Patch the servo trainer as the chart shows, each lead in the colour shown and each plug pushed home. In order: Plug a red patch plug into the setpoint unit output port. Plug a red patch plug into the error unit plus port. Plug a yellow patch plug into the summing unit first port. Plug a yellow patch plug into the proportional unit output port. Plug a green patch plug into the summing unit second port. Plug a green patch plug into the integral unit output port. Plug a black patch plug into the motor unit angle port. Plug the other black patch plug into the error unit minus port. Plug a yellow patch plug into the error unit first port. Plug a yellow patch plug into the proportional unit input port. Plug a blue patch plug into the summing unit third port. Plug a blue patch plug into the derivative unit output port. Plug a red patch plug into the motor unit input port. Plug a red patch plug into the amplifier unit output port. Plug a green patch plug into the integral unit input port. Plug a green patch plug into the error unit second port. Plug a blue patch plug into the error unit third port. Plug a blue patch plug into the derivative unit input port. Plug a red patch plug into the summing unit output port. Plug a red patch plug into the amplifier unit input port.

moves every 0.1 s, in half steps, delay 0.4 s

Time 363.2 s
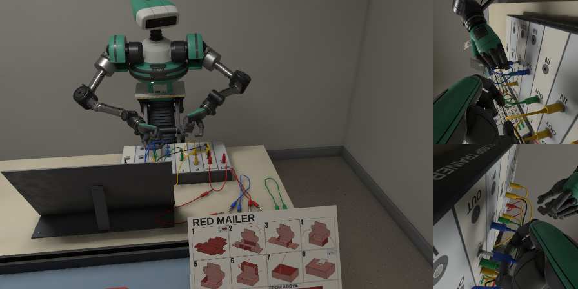C529 R431709613513547413599496513002t517534606i518557608m506545563r490543556l478542551e334681700 L472696619496566425600501495014t517474606i517433607m506457574r490460566l478461560e532669728

R499514501
R499518501t501510495i501490495
R500522500t502512495i501489494
R499520499t502513493i502487492
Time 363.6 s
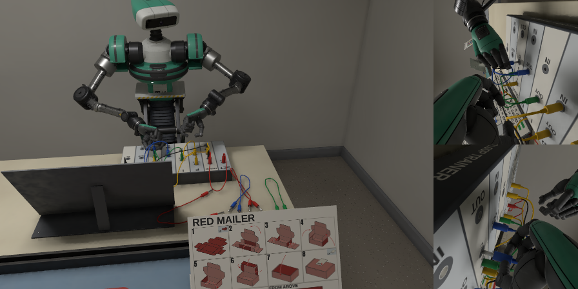C529 R431710613513547412599496513002t517534606i518557607m506545563r490543556l478542551e334681701 L472696620496566425600501495014t517474606i517433607m506457574r490460566l478461560e532669728

R497522500t503515492i503486491
R499526499t503517491i503484490
R499528499t504517491
R497530500
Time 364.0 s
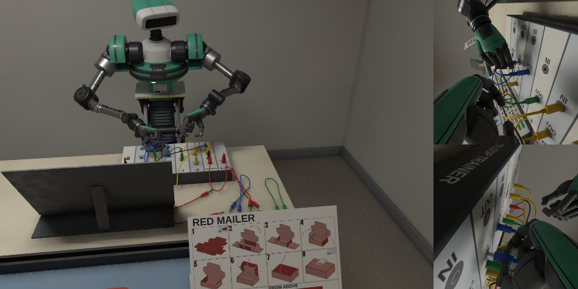C529 R431712613513546412599495513001t516534606i518557607m506545563r490543556l478542551e335682701 L472696620496566425600501495014t517474606i517433607m506457574r490460566l478461560e532669728

R499526499t506517491
R499524499
R500520500501500501500
R500522500
